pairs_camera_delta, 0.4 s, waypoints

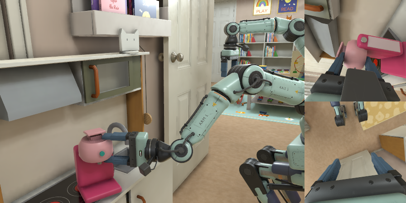R 402 -146 1250, 2 97 24, -71 18 -68, 94. L -135 142 729, -99 -1 16, 2 97 24, 64. Camera 464, -2 -97 -24

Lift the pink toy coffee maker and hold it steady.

L: position x=+16 y=+0 z=-3 rotation rx=+0.1 ry=+0.0 rz=+0.1
